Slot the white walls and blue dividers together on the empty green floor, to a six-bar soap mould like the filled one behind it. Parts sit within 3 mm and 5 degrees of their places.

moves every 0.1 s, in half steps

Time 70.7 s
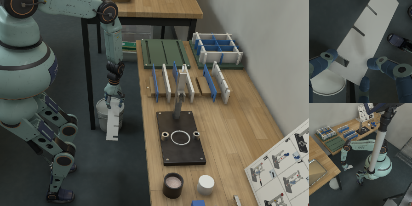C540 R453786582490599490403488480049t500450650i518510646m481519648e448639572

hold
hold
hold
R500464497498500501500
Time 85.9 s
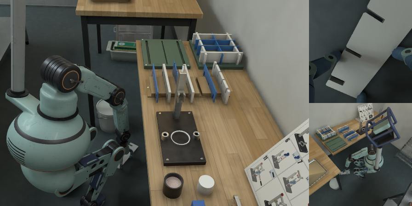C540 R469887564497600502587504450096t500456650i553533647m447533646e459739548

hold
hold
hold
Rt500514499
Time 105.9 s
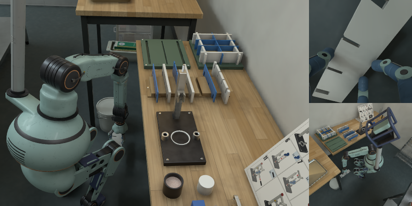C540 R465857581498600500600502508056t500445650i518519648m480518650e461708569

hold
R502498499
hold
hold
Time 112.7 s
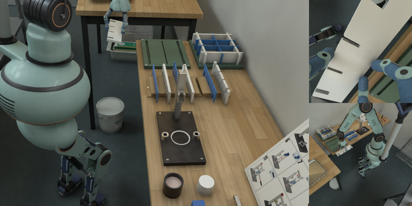C540 R464662579494600493599507508056t500446650i518519648m480518650e443533538

R500460500
hold
hold
hold
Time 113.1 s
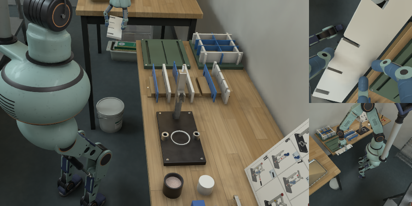C540 R464659579494600492599507508056t500446650i518519648m480518650e441531535

hold
hold
hold
R498500501
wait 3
B501501497
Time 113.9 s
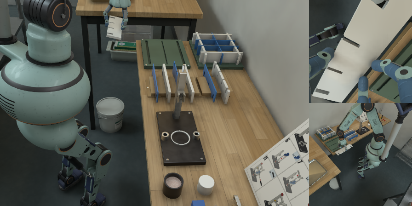C540 R464659579494600492599507508056t500446650i518519648m480518650e441531535

B502504490
B505507478
B508511467
B511515456
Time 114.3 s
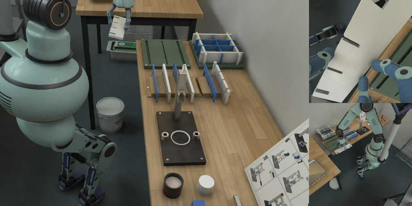C540 R469659579493600493600507500056t500446650i518519648m480518650e442531537

B514519446
B516521438
B517523432
B518524427
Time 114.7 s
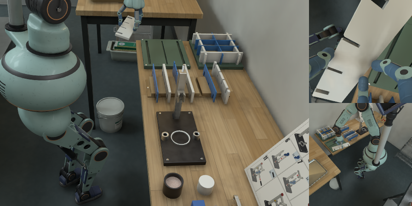C540 R481659580492600494598507481056t500446650i518519648m480518650e446531543

B520525423
B521526422
B520526422
B519526424
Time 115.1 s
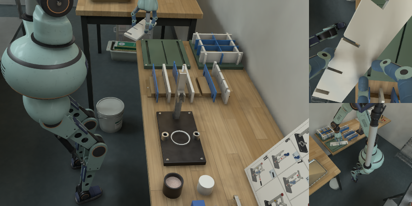C540 R496659577491599496591507459056t500446650i518519648m480518650e454531548

B518524428
B517522433
B516520440
B513517448
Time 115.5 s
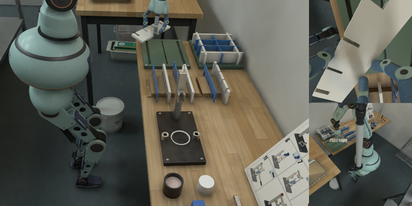C540 R508659571490599498581507442056t500446650i518519648m480518650e461531552

B510514459
B507511469
B505507480
B502503491
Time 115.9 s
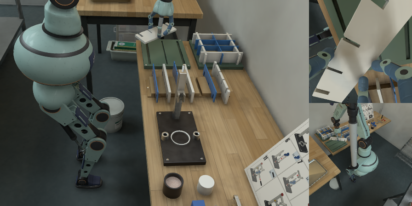C540 R512659569490599499576507435056t500446650i518519648m480518650e465531553

hold
hold
hold
hold
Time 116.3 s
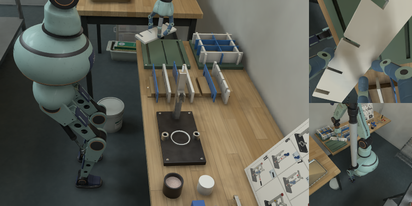C540 R512659568490600499576507435056t500446650i518519648m480518650e465531553

R522500506499492498500
R543502511498482497500
R558504514498474494500
R566504515498472494500
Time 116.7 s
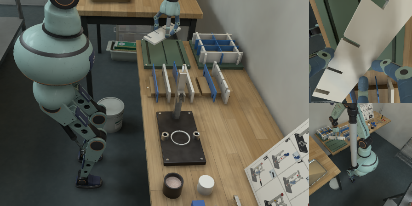C540 R522660570493600496585504447056t500446650i518519648m480518650e468534555

R569502516497470492500
R570502517498470491500
R570504517500470493500
R569506516500470493500
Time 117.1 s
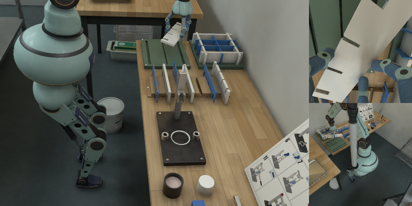C540 R537661574499600494594499467056t500446650i518519648m480518650e475540558

R569508516498470491500
R568508514498470491500
R569510516500470493500
R568510514501470492500
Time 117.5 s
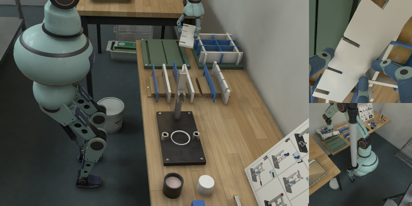C540 R552663578506600494599494489056t500446650i518519648m480518650e482547560

R568512514501470492500
R564514515501472492500
R554514512502476493500
R542512509502482496500
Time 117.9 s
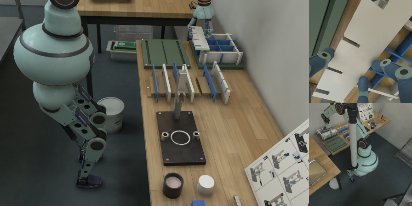C540 R565666580511599497599489509056t500446650i518519648m480518650e489555561

R524506505500490497500
R508502501500496497500
hold
R497498500
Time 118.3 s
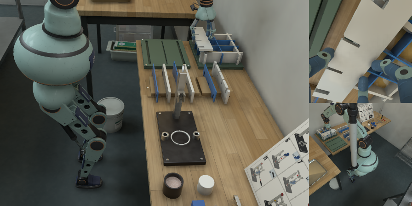C540 R568666581513599498598487512056t500446650i518519648m480518650e490557562

R498500501
R498510504
R499520508
R498520507
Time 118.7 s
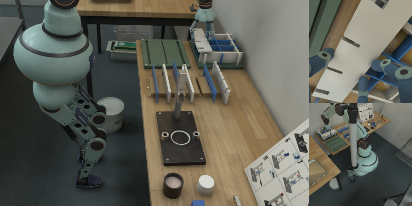C540 R567669582513599498598488512056t500446650i518519648m480518650e491558562

R500516503
R500510500
R500506500
hold
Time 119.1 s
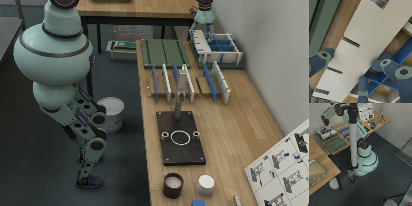C540 R567671582513599498598487512056t500446650i518519648m480518650e491559563

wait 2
Rt500479497i509505500m490506500
Rt500478496i508505499m491505500
Rt500478495i507505499m491506500
R500502500t500496498i510503500m491503499
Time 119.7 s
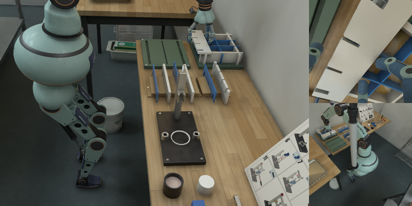C540 R567671582513599498598487512080t500425646i525523647m472522650e491559563

Rt500509501i510500500m493500498
Rt500514502i508498500m495498498
Rt500511500m498498498
Rt500506500i502498499m499499499
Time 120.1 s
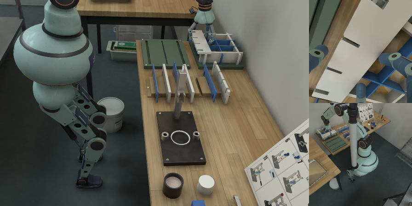C540 R567672582513599498598487512080t500437647i534522647m465521647e492559563

Rt500503499
Rt500502500
Rt500501500
hold
R500496500t500509500i495497500m506496499
R500480500502500496500t500515500i490494500m511493500
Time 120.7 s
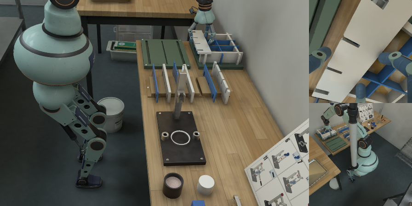C540 R567671582513599498598487512076t500442647i535520647m466520647e491559563

R497464500506500491500t500514500i490494500m510494500
R496458498511502482500t500504500i495497499m505497499
R493466498515502474500t500513498i483490494m517490493
R487472500517502470500t500505500i498499500m501499500
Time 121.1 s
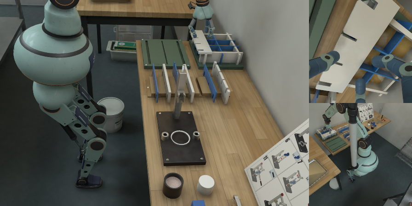C540 R567664582526596505596474509048t500456646i523513645m478513645e485550560

R480478497516502471500t500512500
R472486496512502473500t500511501
R466492498510504473500t500507498i492495497m508496497
R463498500510504473500t500515494i478487489m522487489
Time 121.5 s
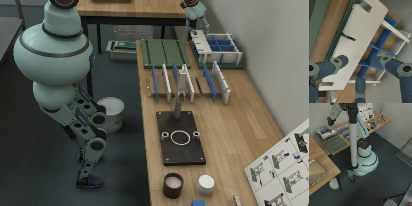C540 R562660582546588513588453504037t500470646i521513646m478512646e477541557

R462502499508502474500t500503499i498499499m502499499
R463506497504502475500t500499503i510506504m490506504
R463508497502504476500t500495504
R467512500502504476500
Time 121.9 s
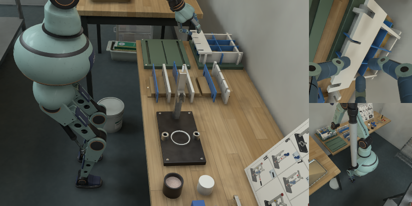C540 R554661581562577516578437500035t500472647i521512646m479512646e474538557

R470518500499502476500
R480526500498502477500
R488532501496502475500
R497534502495504474500
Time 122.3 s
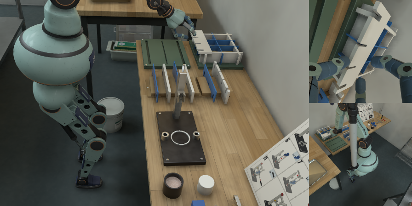C540 R550666581575565514565424500039t500472647i524514646m476514647e478543562

R501534502494504472500
R504530502490502470500
R504524502490502470500
R501514502494502482500
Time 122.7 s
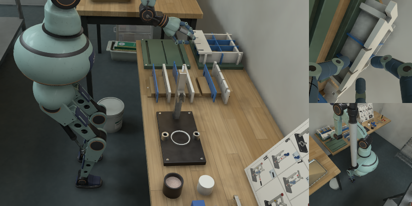C540 R551672581587548508548412503039t500472647i524514646m476514647e487556569

hold
hold
R500500500502500499500
hold
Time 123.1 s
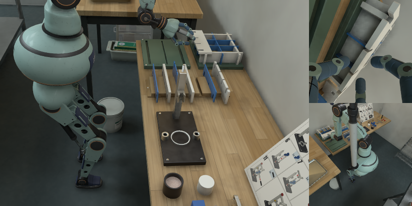C540 R551672581589545508545411504039t500472647i524514646m476514647e488558570

R513502500
R533506498
R543508498
R536506501
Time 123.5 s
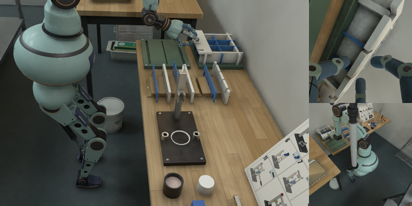C540 R557673581589545508545411504039t500472647i524514646m476514647e490560569

R522500503
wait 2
R500500500
hold
R500502500t500506500i496498500m504497500
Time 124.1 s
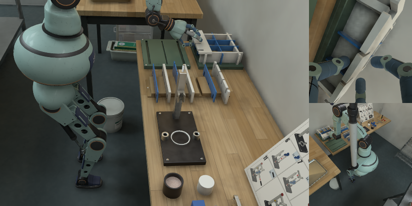C540 R560674581589545508545411504039t500472647i524514646m476514647e490560568

R497506500
R494510499t500506500i496497500m504497500
R494510499t500506500i496497500m505497500
R497508500t500506500i496497500m505498500
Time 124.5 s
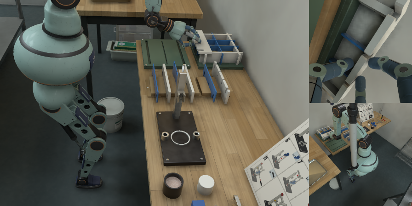C540 R559675581589545508545411504028t500479647i519512647m480512647e491561569

R497506500t500506500i496497500m505497500
Rt500506499i495496499m505495499
Rt500506499i495495499m505494499
Rt500501500i495495499m506494499
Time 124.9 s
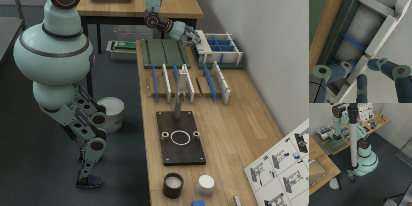C540 R559675581589545508545411504021t500485647i516512647m484513648e491562569

Ri495494499
Rt500500499i495494499m506492498
R500504500i495493499m506492498
R500502500i494493498m506492498
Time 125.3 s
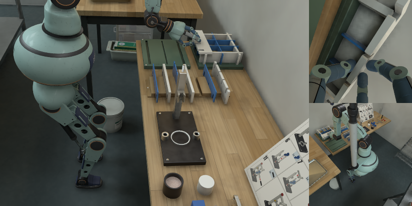C540 R559675581589544508544410504018t500484647i513511648m488511648e491562569

Ri494493498m506492498
R500500500i494493498m506492498
R498498501i495493499m506492498
R498496501i495493499
